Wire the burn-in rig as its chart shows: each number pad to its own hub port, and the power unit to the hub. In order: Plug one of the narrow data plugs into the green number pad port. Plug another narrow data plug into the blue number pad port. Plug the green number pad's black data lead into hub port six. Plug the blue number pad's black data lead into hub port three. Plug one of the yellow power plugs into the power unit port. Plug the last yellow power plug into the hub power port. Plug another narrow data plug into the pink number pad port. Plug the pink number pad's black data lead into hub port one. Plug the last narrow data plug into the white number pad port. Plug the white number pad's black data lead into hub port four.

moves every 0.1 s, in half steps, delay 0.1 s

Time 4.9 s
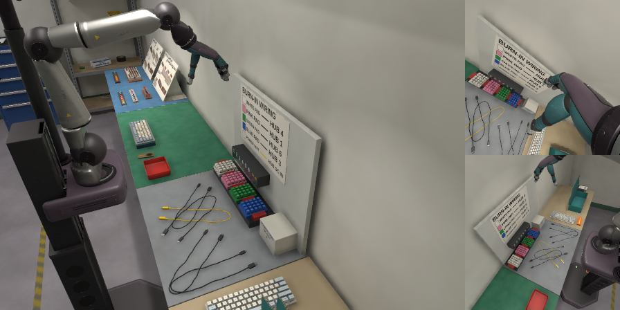C533 R472595516500600500592500538096t515488623i521606624m504606625r487607622l472604602e362559485

hold
hold
R500496498
hold
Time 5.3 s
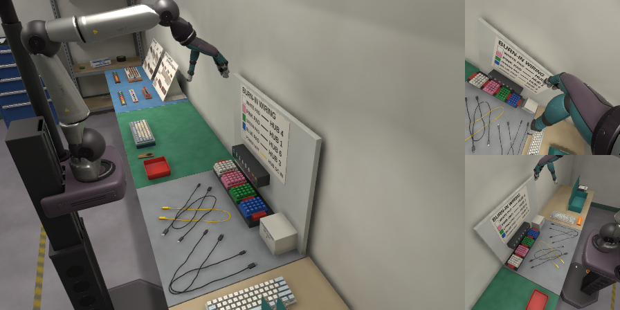C533 R472593516500600500592500538096t515488623i521606624m504606625r487607622l472604602e362554485

hold
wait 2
Ri499500500m500496500
Ri497500500m500476497r500484501l500495502
Ri496500500m501449480r500456492l502471507
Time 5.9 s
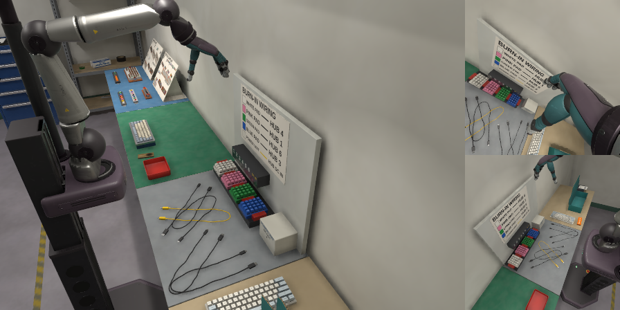C533 R472593516500600500592500538096t515488623i521606624m504604625r487606622l472604602e362554486

Ri495500500m502445456r502437465l506442491
Rm502465456r503451448l507441464
Rm501487472r502477457l505466455
Rl501492466
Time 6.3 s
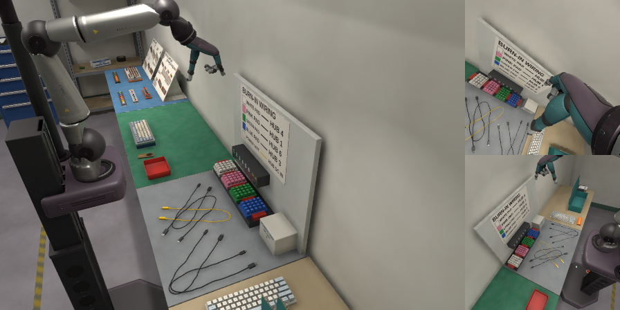C533 R472593516500600500592500538073t515488623i516605624m506546587r489543591l477547595e362554486

Rm500499495l500500488
Rr500500498l501500498
Rr500500498l501500498
hold
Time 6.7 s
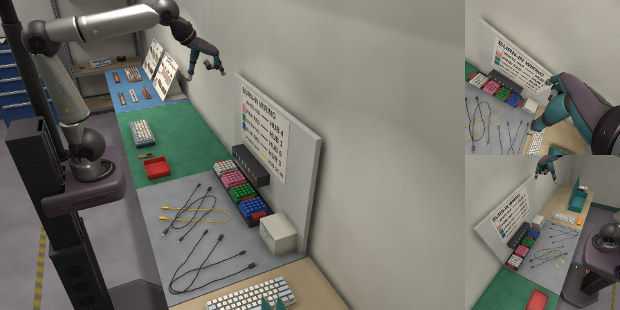C533 R472593516500600500592500538072t515488623i515605624m506544575r490539569l479539562e362554486

Rr500500498
Rl500500499
Rr500501499l500500499
Rr500501499
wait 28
R500504500
R505514509
R513530524502498502500
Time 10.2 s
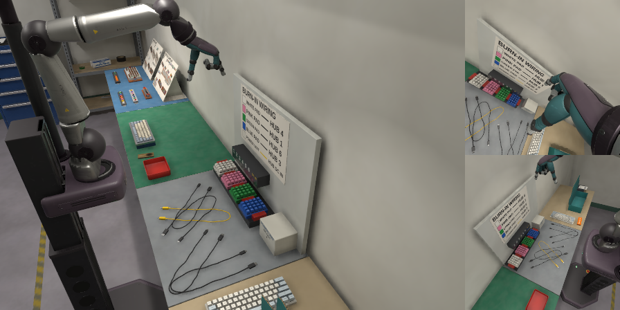C533 R472593517500600500592500538072t515488623i515605624m506544574r490540567l479539560e362554486

R524550543503494504500
R530574563503492506500
R533598582503492506500
R531622599505492507500
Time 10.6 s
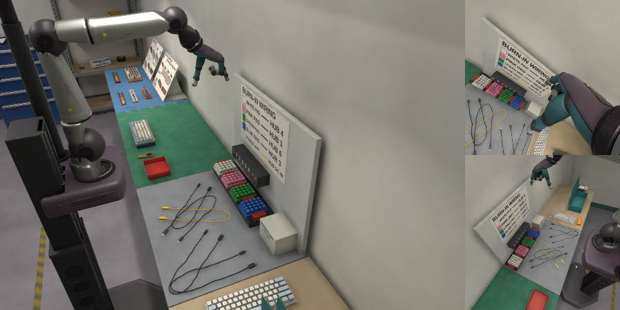C533 R476602524498600501591502541072t515488623i515605624m506544574r490540567l479539560e367554487

R523642614507490507500
R510664626507488509500
R494684636508488511500
R470702641508488513500
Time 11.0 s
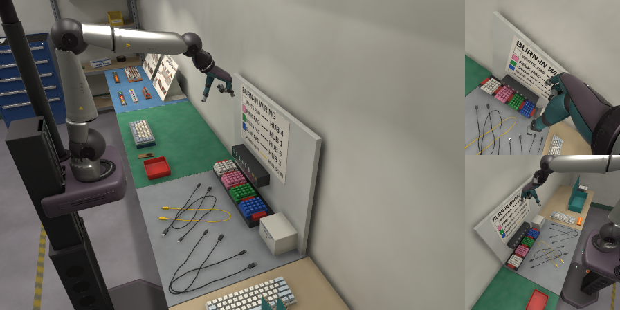C533 R480626544492600504588505547072t515488623i515605624m506544574r490540567l479539560e379555491

R444716643510488515500
R415724636510488517500
R387728626510488517500
R366720618514492516500
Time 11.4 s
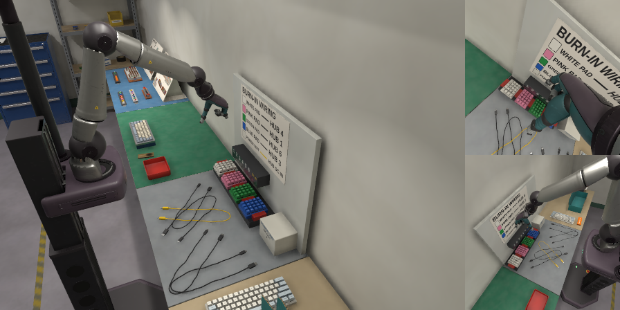C533 R471662567483598508584511553072t515488623i515605624m506544574r490540567l479539560e396559501

R366690616522502515500
R386650612532514510500
R412616598533528506500e574570569
R434596577530538500500e567572562
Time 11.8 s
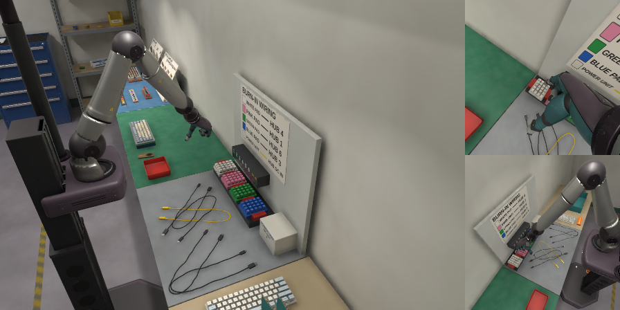C533 R450692588475595520584511553072t515488623i515605624m506544574r490540567l479539560e411569515

R448586549520546497500e560572557
R456584522510550497500e553572553
R461582495499552496500e547572550
R474584471491554495500e543576549
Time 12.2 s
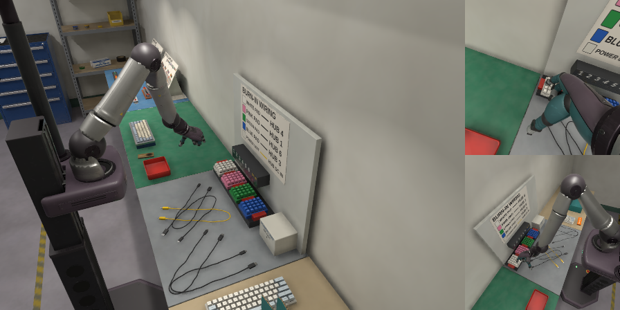C533 R442707597483592536595505531072t515488623i515605624m506544574r490540567l479539560e421580525

R496584452487558496500e542578543
R518582441485562496500e541580537
R532576435487564496500e538576531
R532566435487558496500e533570524
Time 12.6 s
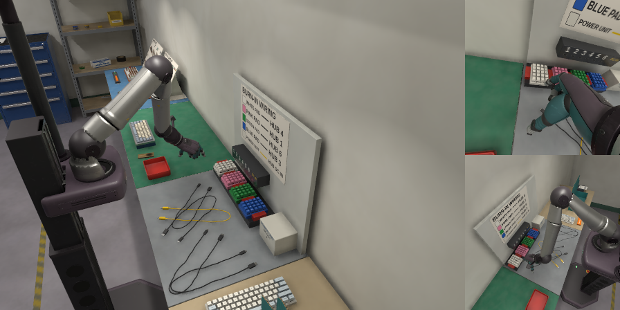C533 R442721590497594533600504498072t515488623i515605624m506544574r490540567l479539560e429593532

R524556438487550496500e525560521
R515544446488538498500e520548514
R508532457490528497500e513536510
R504520471492518499500
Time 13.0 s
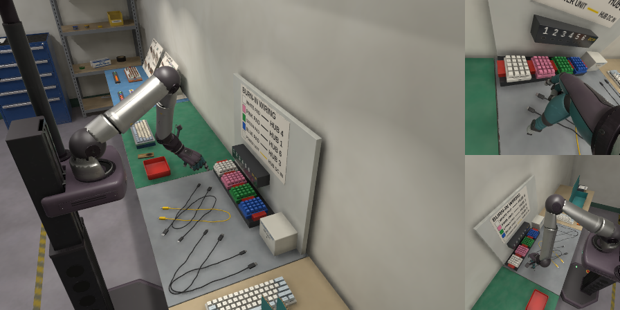C533 R447731580507596526595501470072t515488623i515605624m506544574r490540567l479539560e434603535

R502510484
hold
hold
hold
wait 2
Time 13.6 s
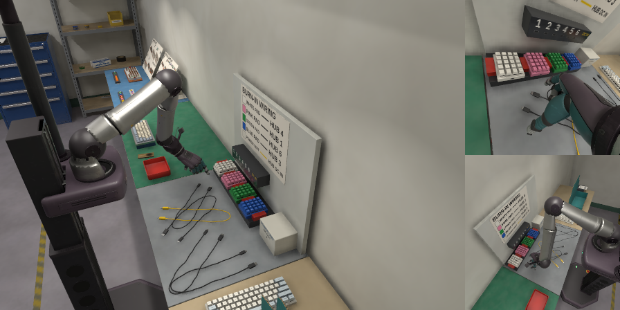C533 R447733578508597522594500465072t515488623i515605624m506544574r490540567l479539560e435606536

hold
R497496496
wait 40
R500512498t500506502i500488502
R500530498t500512501i500483498
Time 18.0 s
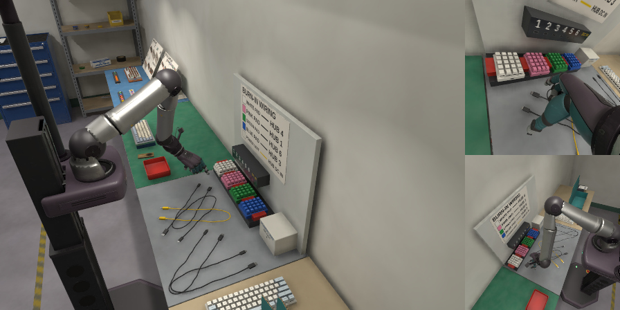C533 R447733578508597522594500465072t515488623i515605624m506544574r490540567l479539560e435606536

R499554496i500484497
R499570496t500511499i500487487
R499580496t500509495i501488485
R499580496502502500500t500511489i501490488
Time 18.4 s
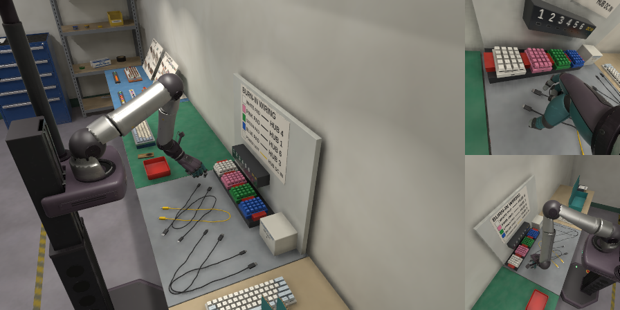C533 R447738578508597522594500465051t515499624i515587622m506544574r490540567l479539560e436612538

R500568498t500512484i501490494
R499552496t501510486i501491498
R500530498t501511492i501494500
Rt501510497i501495500
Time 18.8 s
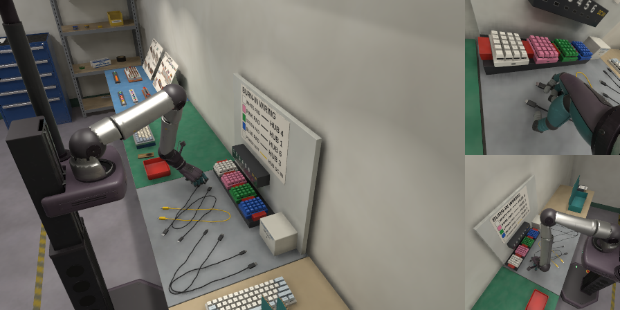C533 R447752577508597523593500464027t516515609i517571608m506544574r490540567l479539560e437623542

Rt501509500i500499500
Rt500503499i501494498m500500499r500500498l500500499
Rt500499500i500497500m500499500r500500499l501500500
Rt500501499l501500500
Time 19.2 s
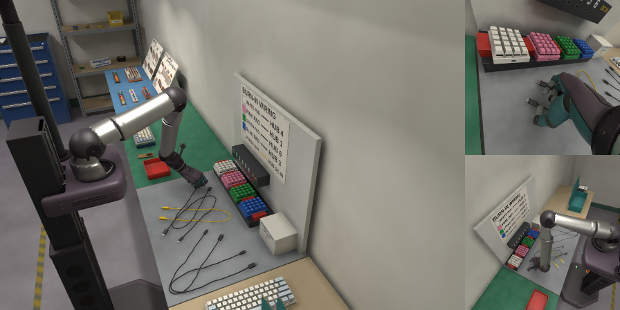C533 R447754577509597523593500464015t517526607i517567607m506544574r490540566l479539560e437625542

Rt501503500m500500501l500500501
Rt501504500
Rt500506498i501493497m500500499r500500499l500500499
Rt500502500i500500499m500501500r500500501l501500500
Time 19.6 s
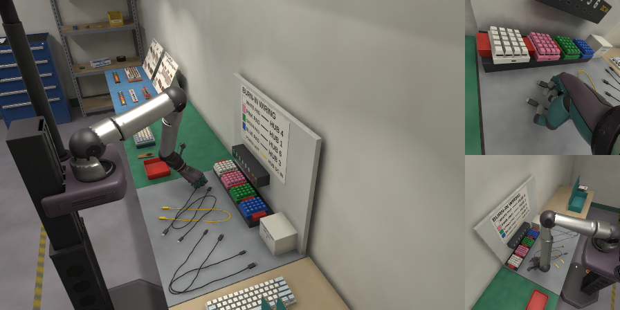C533 R447754577509597523593500464012t518527606i517565608m506543574r490540566l479539560e437625542

Ri500501500m500501500
Rm500500501r500500501
hold
hold
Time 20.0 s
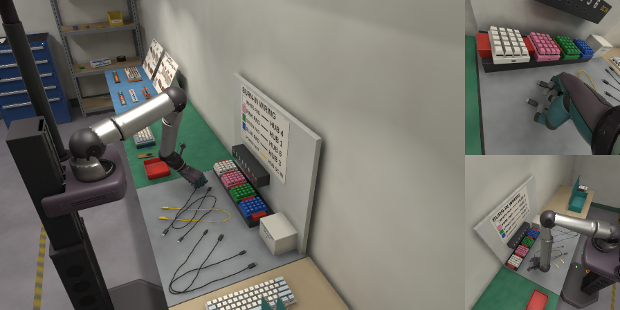C533 R447754577509597523593500464010t518529606i518565607m506544575r490540566l479539560e437625542

R501510494t500501500i500499500m500500499
R503520492t500505498i500496498m500500498r500501498l500500498
R503530492t500502499i500498499m500500499r500500499l500500499
R503530494t501505498i501496498m500500498r500501498l500500498
R501526496t500498501i500501501m500500501r500500501l500500501
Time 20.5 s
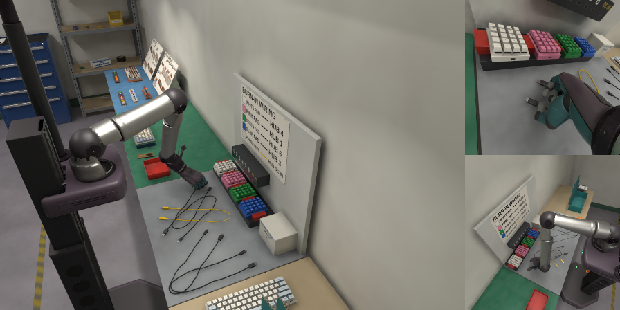C533 R448756577509597523593500464005t518532605i518562606m506543573r490540565l479539559e437627543

R500518498
Ri499502502
hold
Rt500496503
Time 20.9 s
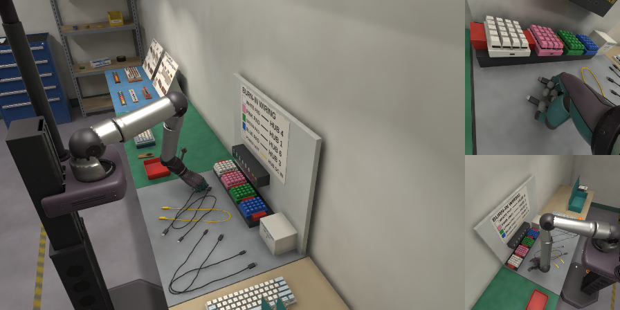C533 R448760577509597523593500464005t518533604i518563607m506543574r490540566l479539559e437630543

Rt499496504
Rt499495504
Rt499495504
Rt500501503i501495500
R498506498t500502502
Ri501495500
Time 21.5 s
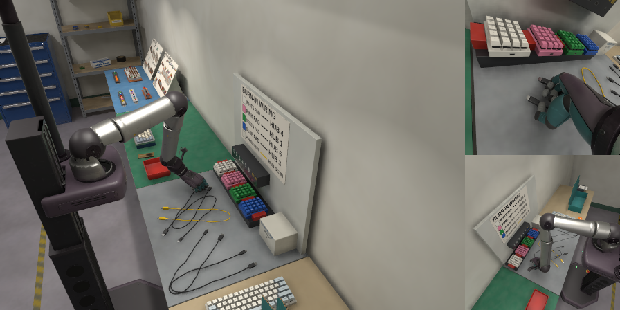C533 R448760577508597523593500464004t518533604i518561608m506543574r490540566l479539560e437630543

Rt500501502i501495500
Rt499501502i500495500
Rt499497503i500495500
Rt500497502
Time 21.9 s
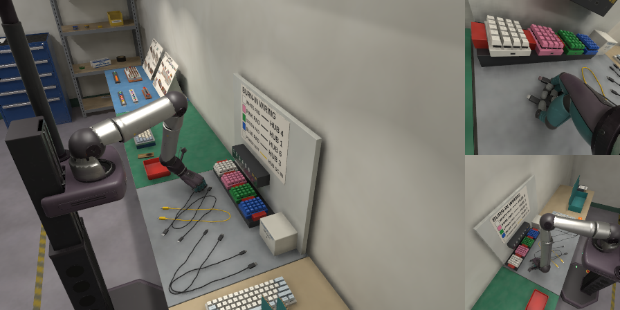C533 R448760577508597523593501464000t518536604i519556608m506543574r490540566l479539560e437630543

Rt501502500i501495497m500500499r500500499l500500499
Rt501510497i502490493m500500497r500500497l500500498
Rt502516494i503485489m500500497l501500497
Rt502515493i503486490m500500497r500500497
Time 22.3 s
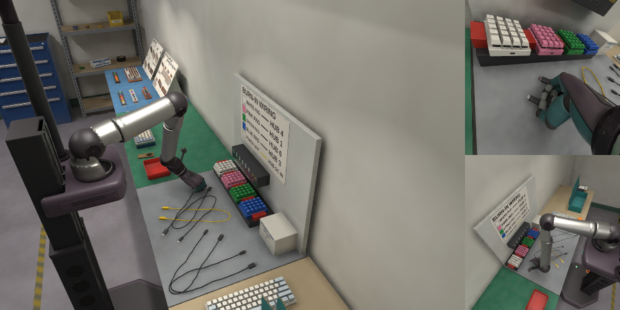C533 R448760577509597523593500464000t518539602i520550606m506543572r490540564l479539558e437630543

Rt502515493i502486490m500500497r500500497l501501497
Rm500500497r500500497
Ri503486490m500500497r500500497l500500498
Rt503515492i503485490m500500497r500500497l500500498
